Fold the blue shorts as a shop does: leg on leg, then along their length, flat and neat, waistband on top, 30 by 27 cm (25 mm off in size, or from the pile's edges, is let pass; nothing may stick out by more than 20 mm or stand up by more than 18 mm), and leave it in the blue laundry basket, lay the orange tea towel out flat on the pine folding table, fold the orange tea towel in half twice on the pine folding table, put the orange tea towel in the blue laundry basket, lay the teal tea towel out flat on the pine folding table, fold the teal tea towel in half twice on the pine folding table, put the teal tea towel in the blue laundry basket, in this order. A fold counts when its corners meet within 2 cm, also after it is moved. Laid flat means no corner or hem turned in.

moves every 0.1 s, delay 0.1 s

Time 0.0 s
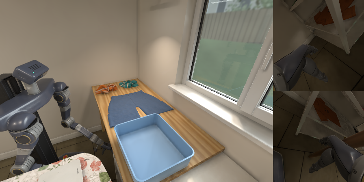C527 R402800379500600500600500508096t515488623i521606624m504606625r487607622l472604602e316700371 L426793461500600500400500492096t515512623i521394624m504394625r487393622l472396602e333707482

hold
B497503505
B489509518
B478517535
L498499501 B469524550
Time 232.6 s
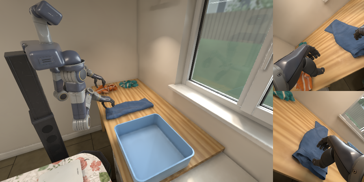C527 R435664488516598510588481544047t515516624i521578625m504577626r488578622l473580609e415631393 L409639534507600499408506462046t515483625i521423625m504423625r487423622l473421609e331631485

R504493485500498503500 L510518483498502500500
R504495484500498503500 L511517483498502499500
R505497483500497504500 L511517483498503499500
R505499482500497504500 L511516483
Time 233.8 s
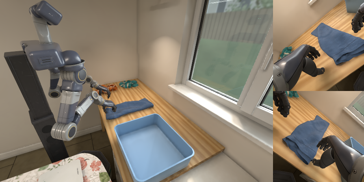C527 R441662466499599511584495554047t515516624i521578625m504577626r488578622l473580609e405621369 L422659515508599492404505472046t515483625i521423625m504423625r487423622l473421609e320628491

hold
hold
R497502496501500500500t500496500i500503500m500504500r500504500l500503500 L500504493500502499500t500499500i500501500m500501500l500501500
R495505494502500500500 L501508486500503499500
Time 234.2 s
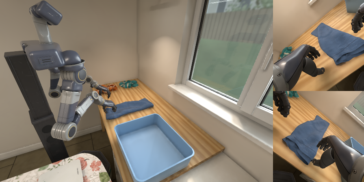C527 R441662466499599512584494554048t515515624i521578625m504578626r488579622l473580609e405621368 L422659514508599492404506473045t515483625i521423625m504423625r487423622l473421609e320628491

R494506494503500500500i500503500l500503500 L501510484500504499500e490495509
R495507494 L501510485500504498500
R496508495502500500500 L501511487501504498500
R497508497503500500500 L502512487501504499500
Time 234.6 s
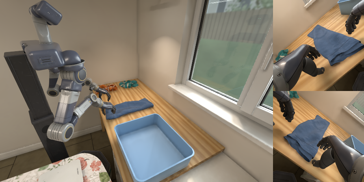C527 R439666464499599515584493554054t515512624i521581625m504581626r488582622l473583609e403618364 L423664508510599492403508478044t515483625i521424625m504424625r487423622l473421609e316626494

R498508498 L503512487500503499500
R499509498502500500500 L503512488500502499500
R500511499502500499500 L504513488500501498500
R500512499501500498500 L504513489
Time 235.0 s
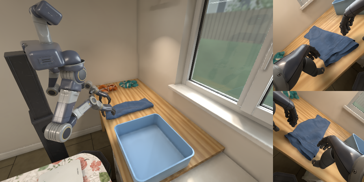C527 R439669464499598518584491554054t515512624i521581625m504581626r488582622l473583609e403617362 L424669503511599492402509482044t515483625i521424625m504424625r487423622l473421609e315625495

R499513500e502501500 L503514493500500499500
R499514500501500499500e503501500 L502515496501500498500
R499515500 L501516498
R499516499 L499516499
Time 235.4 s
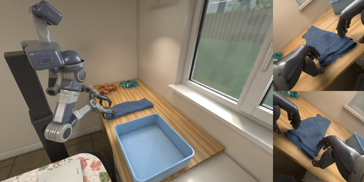C527 R439676464501598520584488553054t515512624i521581625m504581626r488582622l473583609e403617362 L425677500513599492402512482044t515482625i521424625m504424625r487423622l473421609e315625495

R500510499 L499510499
hold
hold
R499500500
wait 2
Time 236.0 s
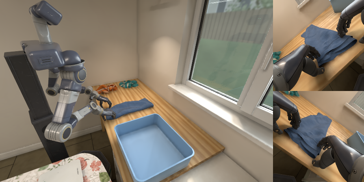C527 R438679464501598520584488553054t515512624i521581625m504581626r488582622l473583609e402617363 L425679500514599492402512482044t515482625i521424625m504424625r487423622l473421609e315625495

R500502499 L500501500
R500504500 L500504499
R500504500500500499500 L500505499
R499503500 L500503499
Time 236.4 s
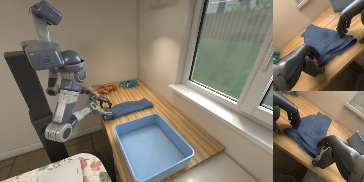C527 R439680464502598520584488554054t515512624i521581625m504581625r488582622l473583609e402617363 L425681500514599492402512482044t515482625i521424625m504424625r487423622l473421609e316626495

R499503500 L500502500
L500503500
hold
R500503500
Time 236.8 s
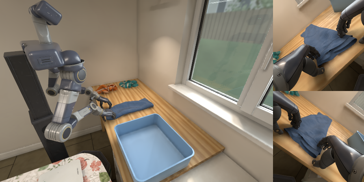C527 R438681464502598520584488553054t514512624i521581625m504581625r488582622l473583609e402617363 L425681500514599492402512482044t515483624i521424625m504424625r487423622l473421609e316626495

Rt501500501
Rm501500500
R500502500 Li500499501
hold
Lm499500500
hold
Rt502500500
Rm499500499 Li500500499
hold
Li501500499
Rt502502500i500497500m500498500r500497500l500496500 Lt500498500i500503500m501502501r500503500l500503500
R501503500t501505500i500495500m500496501r500495500l500494500 L500502500500500499500t500495500i500504500m501505500r500505500l500505500
